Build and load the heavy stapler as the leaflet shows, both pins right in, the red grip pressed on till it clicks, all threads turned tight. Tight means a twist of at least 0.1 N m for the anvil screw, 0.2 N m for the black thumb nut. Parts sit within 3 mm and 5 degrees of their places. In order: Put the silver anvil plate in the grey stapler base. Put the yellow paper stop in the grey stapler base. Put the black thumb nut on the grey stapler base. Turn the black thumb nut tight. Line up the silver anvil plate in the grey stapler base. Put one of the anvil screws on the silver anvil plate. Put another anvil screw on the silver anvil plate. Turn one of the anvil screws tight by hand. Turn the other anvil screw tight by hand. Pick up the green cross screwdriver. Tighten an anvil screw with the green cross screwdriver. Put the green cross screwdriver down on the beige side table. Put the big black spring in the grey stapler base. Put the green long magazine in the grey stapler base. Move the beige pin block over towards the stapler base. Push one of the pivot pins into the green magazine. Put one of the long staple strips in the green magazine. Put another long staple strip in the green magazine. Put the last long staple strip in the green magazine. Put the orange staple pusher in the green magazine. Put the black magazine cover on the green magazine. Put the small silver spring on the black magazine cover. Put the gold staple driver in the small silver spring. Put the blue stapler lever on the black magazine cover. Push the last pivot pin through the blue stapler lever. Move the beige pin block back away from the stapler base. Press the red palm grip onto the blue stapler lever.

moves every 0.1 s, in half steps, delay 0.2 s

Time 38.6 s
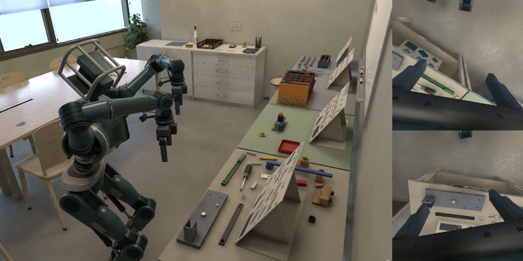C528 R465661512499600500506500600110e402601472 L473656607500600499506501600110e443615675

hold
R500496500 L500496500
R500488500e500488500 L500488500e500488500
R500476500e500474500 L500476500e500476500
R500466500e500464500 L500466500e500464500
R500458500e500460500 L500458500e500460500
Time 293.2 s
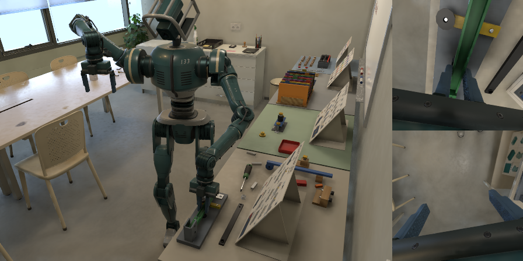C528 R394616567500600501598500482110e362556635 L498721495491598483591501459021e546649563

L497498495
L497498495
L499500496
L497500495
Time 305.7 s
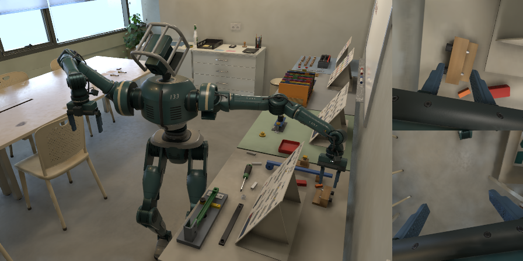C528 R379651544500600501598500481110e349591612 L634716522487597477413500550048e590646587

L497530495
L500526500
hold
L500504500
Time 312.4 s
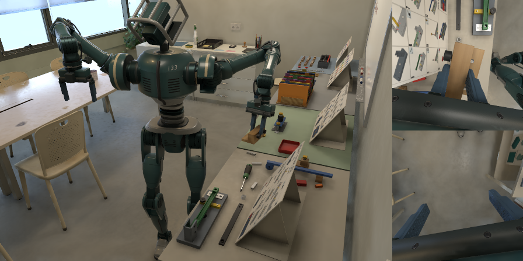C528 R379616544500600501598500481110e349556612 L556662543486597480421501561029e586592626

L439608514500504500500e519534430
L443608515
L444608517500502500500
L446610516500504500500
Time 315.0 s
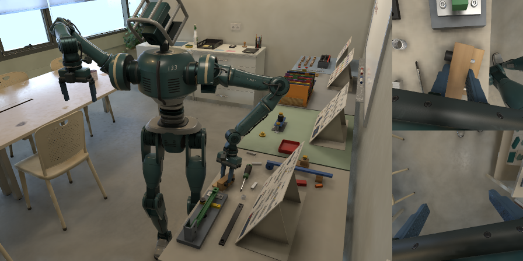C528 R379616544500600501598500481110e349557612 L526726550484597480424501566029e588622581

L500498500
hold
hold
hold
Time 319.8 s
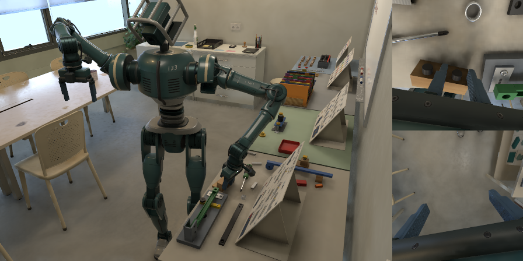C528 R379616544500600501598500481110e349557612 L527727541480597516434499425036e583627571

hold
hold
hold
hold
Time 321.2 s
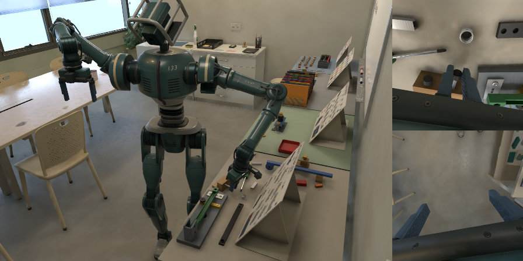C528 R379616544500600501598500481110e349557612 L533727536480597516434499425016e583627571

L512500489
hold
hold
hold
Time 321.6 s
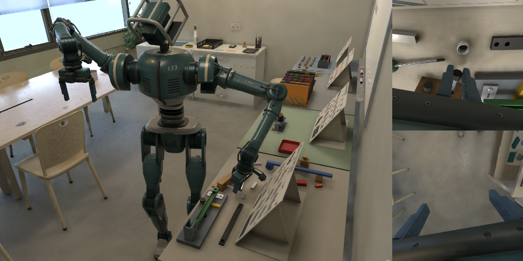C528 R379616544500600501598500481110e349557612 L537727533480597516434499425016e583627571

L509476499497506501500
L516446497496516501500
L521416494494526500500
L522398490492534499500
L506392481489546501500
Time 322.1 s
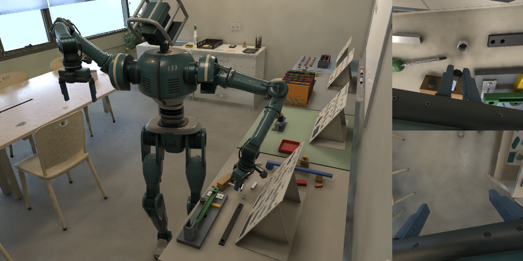C528 R379616544500600501598500481110e349557612 L538722533481597515430497429016e585624574

L482398471487556500500
L450426460488562498500
L423460452488566498500
L405494448488564498500e455530414
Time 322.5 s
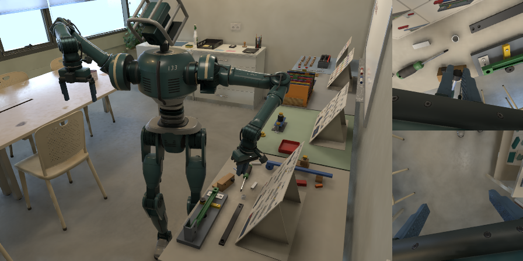C528 R379616544500600501598500481110e349557612 L539699529486598512410493456016e588617579

L397514449489556496500
L395526453490548497500
L395534455492544498500
L395536455494544498500
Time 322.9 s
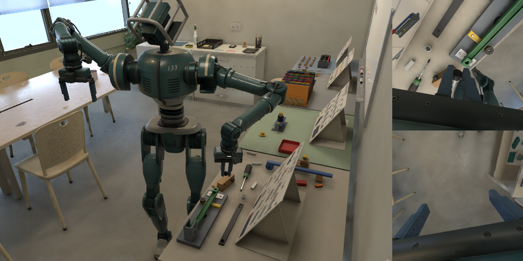C528 R379616544500600501598500481110e349556612 L523695519492599509400493498016e578623562

L397536456495544496500
L397536454493546496500
L398536452493550496500
L402534447494556494500
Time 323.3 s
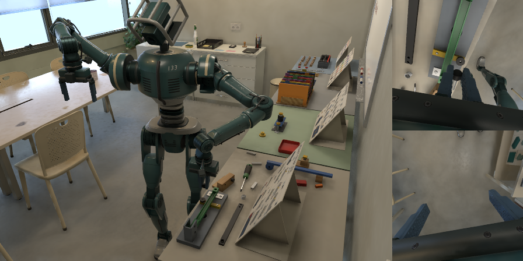C528 R379616544500600501598500481110e349556612 L497703508499600506407496536016e560632544

L407534442496562492500
L425530446496566492500
L445524448497570491500
L467518452499574489500
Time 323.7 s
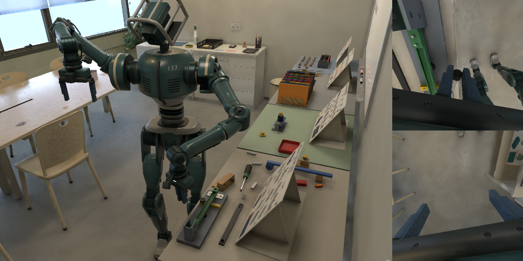C528 R379616544500600501598500481110e349556612 L475711497505600502430502572016e534637533

L483514455502574488500
L498510455502572486500
L505510458503572484500
L506510462505572485500
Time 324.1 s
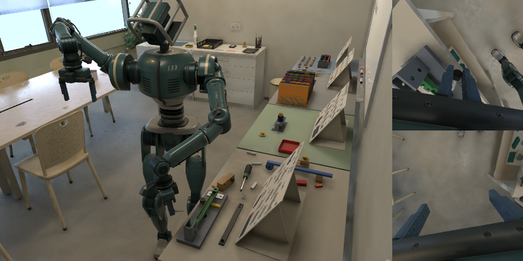C528 R379616544500600501598500481110e349556612 L466715486514599497479506598016e517637531

L507512466507568485500
L506522477506544489500
L502532486502518494500
L502524494501506498500
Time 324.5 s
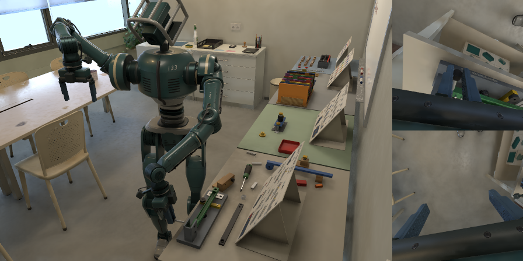C528 R379616544500600501598500481110e349557612 L467717479521597492527503596016e507637531

L501508498
hold
hold
L502500501
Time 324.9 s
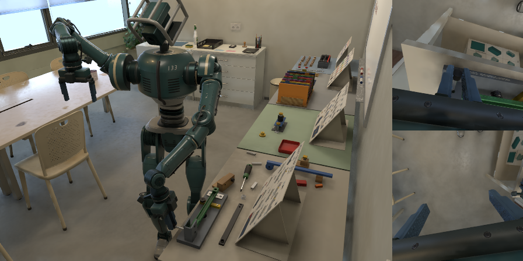C528 R379616544500600501598500481110e349557612 L468722476523597490541499591016e502639532

L506500500497502501500
L509500499
L510500495
L510500495
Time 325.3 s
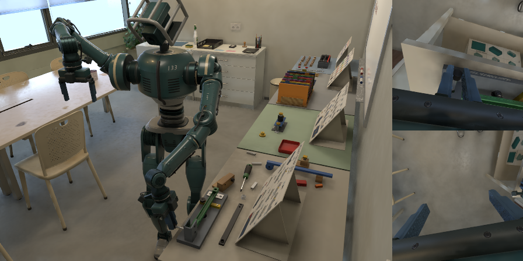C528 R379616544500600501598500481110e349557612 L469722476523597489542501591016e504639532

L510500495
L512498495
L515500492
L500500500
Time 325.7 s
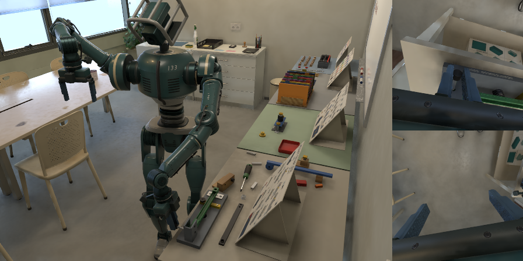C528 R379616544500600501598500481110e349557612 L470722476522597489542501591016e506639532

hold
hold
hold
hold
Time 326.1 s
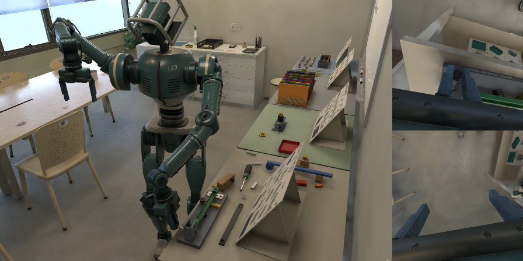C528 R380616544500600501598500481110e349557612 L470722476522597489541501591016e506639532

hold
L501500498
L503500497
L506500496
L508500494
L508500494
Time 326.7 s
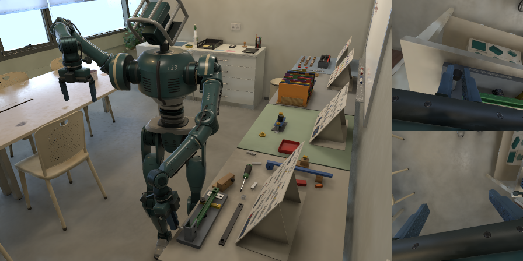C528 R379616544500600501598500481110e349557612 L470722476522597489541501591016e505639532

L508500494
hold
hold
L509500492
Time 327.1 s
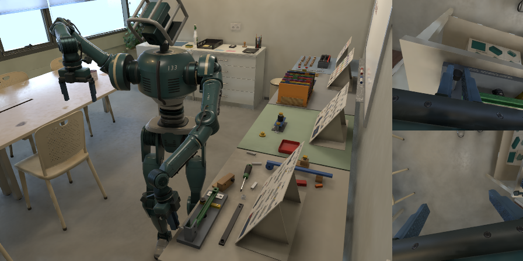C528 R379616544500600501598500481110e349557612 L471722476522597490541500591016e506639532

L506500496
L503500499
L504500499500500500500
L507500498
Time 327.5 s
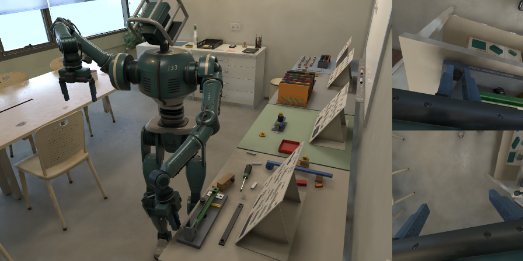C528 R379616544500600501598500481110e349557612 L472722475522597489541501591016e506639532

L508500496
L506500496
L505500497
L507500498
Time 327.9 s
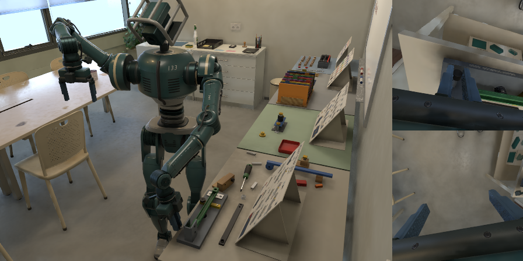C528 R379616544500600501598500481110e349557612 L473722475522597489541501591016e507639532

L508500496
L506500496
L505500497
L507500498
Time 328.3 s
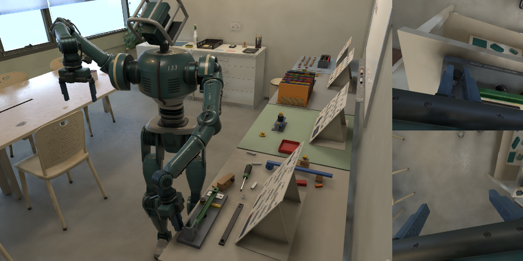C528 R379616544500600501598500481110e349557612 L475722474522597489541500591016e508639532

L508500496
L508500496
L507500498
L507500498
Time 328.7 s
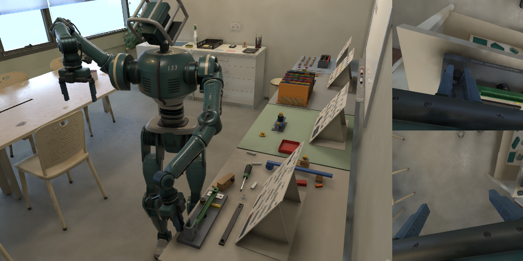C528 R379616544500600501598500481110e349557612 L476722473522597489541500591016e509639531

L508500496
L508500496
L506500496
L505500497
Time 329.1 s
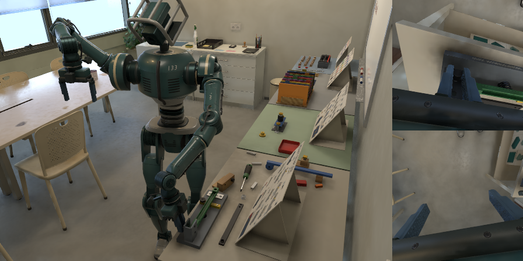C528 R379616544500600501598500481110e349557612 L478722472522597489541501591016e509639531

L505500497
L508500496
L508500496
L508500496498502499500
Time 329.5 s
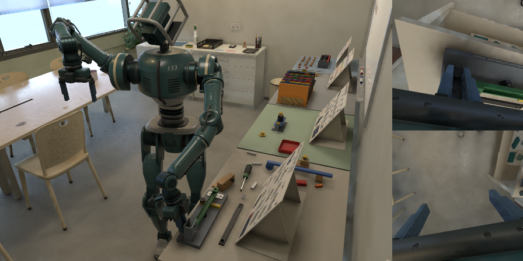C528 R379616544500600501598500481110e349557612 L479722472522597489541500591016e510639531

hold
L510500495
hold
L513500494
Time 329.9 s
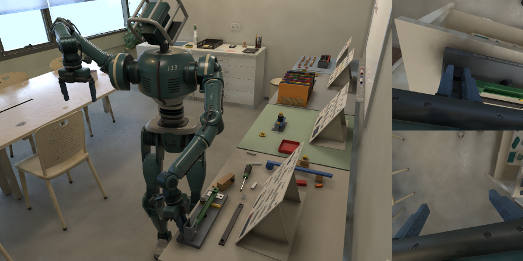C528 R379616544500600501598500481110e349557612 L479722472522597489542501591016e511639531

L513500494501498498500
hold
L512500495
L500500500500500500500
hold
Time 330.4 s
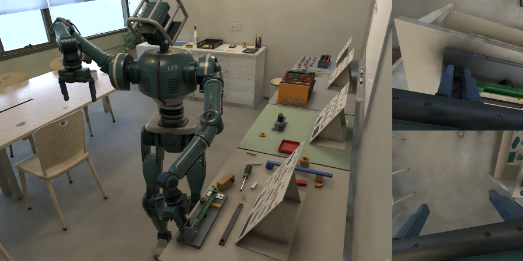C528 R379616544500600501598500481110e349557612 L479722472522597490542500591016e510639531

hold
hold
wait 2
L498500499
L495500503
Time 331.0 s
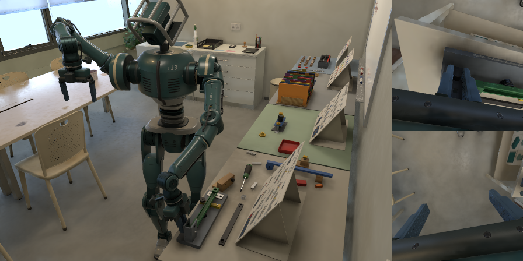C528 R379616544500600501598500481110e349557612 L479722472522597490542500591016e510639531

L493500502498500499500
hold
hold
L501498498500502500500
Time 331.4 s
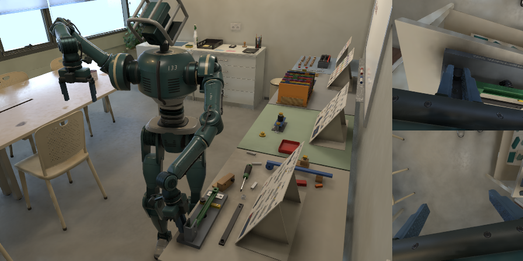C528 R379616544500600501598500481110e349557612 L479723472522597489541501591016e510639531

L503498497
L506498496
L508500494
L508500494
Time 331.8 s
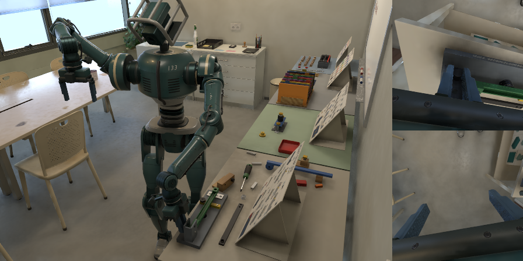C528 R379616544500600501598500481110e349557612 L479722472522597489542500591016e510639531

hold
L500500500
hold
hold
hold
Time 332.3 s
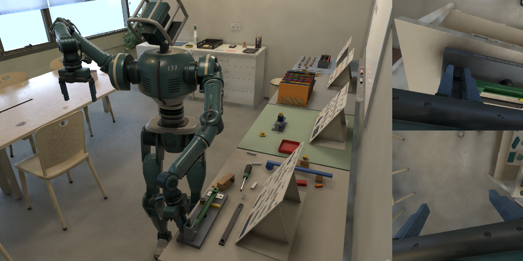C528 R379616544500600501598500481110e349557612 L479722472522597489542501591016e511639531

hold
hold
L501500498500500500513
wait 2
L500500500
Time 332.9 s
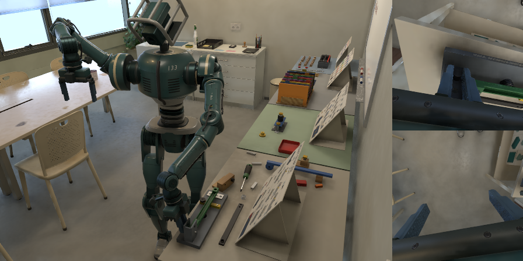C528 R379616544500600501598500481110e349557612 L479722472522597489542501591018e511639531

hold
hold
L492478512500496500500
L484456529499492502500
L498448550497482503500
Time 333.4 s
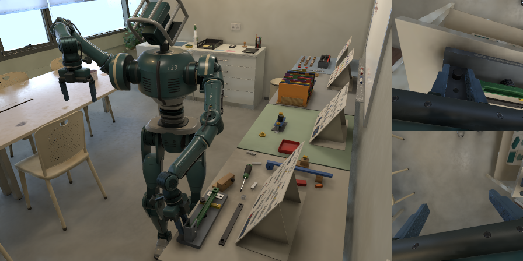C528 R379616544500600501598500481110e349557612 L479722471522597489542501591029e510639531

L516448568496472507500
L532448582497464510500
L543450594497460510500
L551460596496454511500
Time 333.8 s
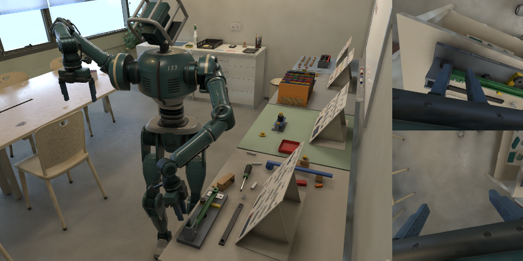C528 R379616544500600501598500481110e349557612 L479712481520597489530504595029e525632530

L557478590498444514500
L565498584499436515500
L572512582499430515500
L578522582499426515500
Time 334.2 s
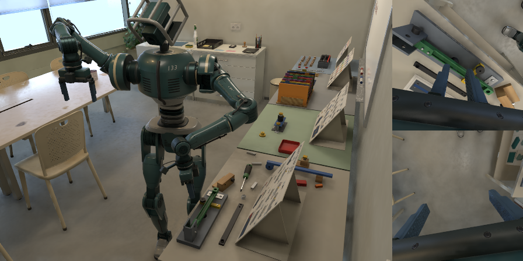C528 R379616544500600501598500481110e349557612 L488703499516598491501509600029e548628536

L585528580499426515500
L591530576502428513500
L592528572505432512500
L596524567504450508500
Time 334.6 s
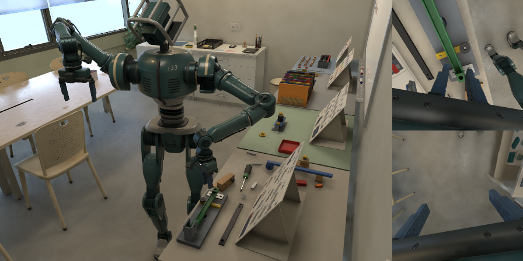C528 R379616544500600501598500481110e349557612 L506707519506600497443506582029e568629551

L602522561503476503500
L606522556
L609520552500500500500
L610516549
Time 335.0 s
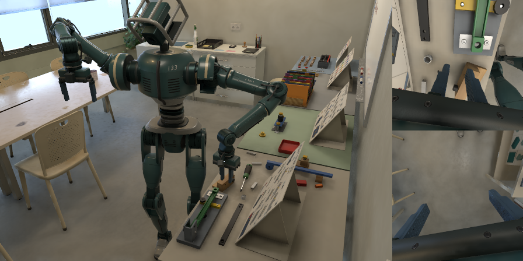C528 R379616544500600501598500481110e349557612 L528712534500600500417500556029e584623571

L608516544
L586522534
L550532521
L521530507
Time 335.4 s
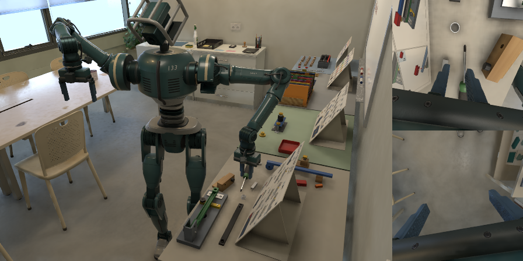C528 R379616544500600501598500481110e349557612 L552717545500600500417500556029e590613588

L506516502
hold
hold
L501514496499500502500
